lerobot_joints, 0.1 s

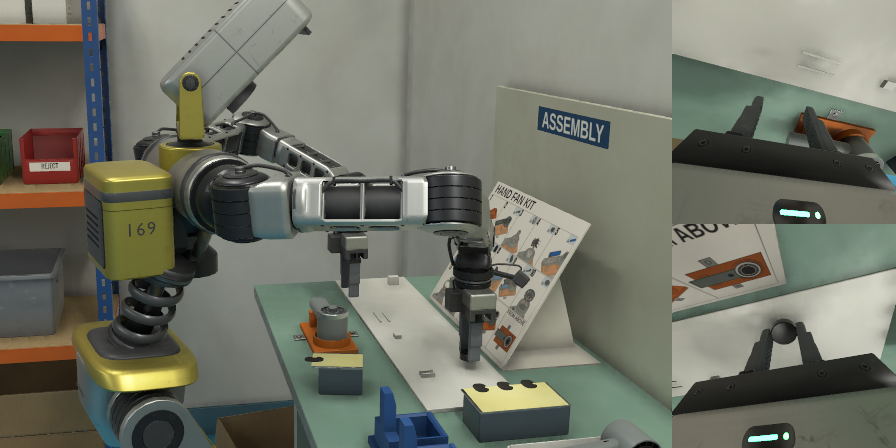R joints 96 39 -116 92 -86 67 -115, 478 -203 40, 0 1 -100, -26 -97 -1, 33. L joints 97 38 -111 106 -89 72 -126, 420 146 67, 0 0 -100, -23 -97 0, 56. Torso joints 368. Base. Camera -391 -1391 604, 44 87 -23, 89 -45 1
{"right_j1.pos": 95.9, "right_j2.pos": 39.2, "right_j3.pos": -116.2, "right_j4.pos": 91.6, "right_j5.pos": -85.7, "right_j6.pos": 67.0, "right_j7.pos": -114.6, "right_grip.pos": 30, "left_j1.pos": 97.0, "left_j2.pos": 38.1, "left_j3.pos": -111.5, "left_j4.pos": 106.4, "left_j5.pos": -89.5, "left_j6.pos": 72.0, "left_j7.pos": -126.1, "left_grip.pos": 51, "t1.pos": 367.9, "forward.pos": 0.0, "left.pos": 0.0, "turn_left.pos": 0.0}

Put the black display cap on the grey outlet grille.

{"right_j1.pos": 98.3, "right_j2.pos": 38.1, "right_j3.pos": -115.4, "right_j4.pos": 98.8, "right_j5.pos": -86.4, "right_j6.pos": 68.8, "right_j7.pos": -106.6, "right_grip.pos": 21, "left_j1.pos": 97.0, "left_j2.pos": 38.1, "left_j3.pos": -111.5, "left_j4.pos": 106.4, "left_j5.pos": -89.5, "left_j6.pos": 72.0, "left_j7.pos": -126.2, "left_grip.pos": 51, "t1.pos": 367.9, "forward.pos": 0.0, "left.pos": 0.0, "turn_left.pos": 0.0}
